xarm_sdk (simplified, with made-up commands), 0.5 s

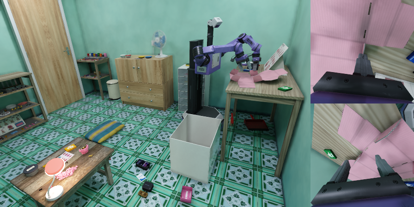R 493 -225 553, 41 17 -89, -85 41 -32, 76. L 518 26 494, 5 2 -100, -34 94 0, 2. Base. Camera 871 -1907 950, -60 69 -40, 77 64 -7
right.set_servo_cartesian([493.2, -224.5, 553.1, -160.5, 18.4, -109.4])
right.set_gripper_position(689)
left.set_servo_cartesian([517.8, 25.8, 493.6, -179.9, 3.3, -160.1])
left.set_gripper_position(16)
base.move(0.0, 0.0, 0.0)

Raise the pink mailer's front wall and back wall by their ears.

right.set_servo_cartesian([444.7, -231.5, 529.4, -160.2, 0.0, -70.4])
right.set_gripper_position(815)
left.set_servo_cartesian([490.0, 15.8, 485.2, -179.9, 28.4, -160.2])
left.set_gripper_position(11)
base.move(-0.1, 0.0, 0.0)
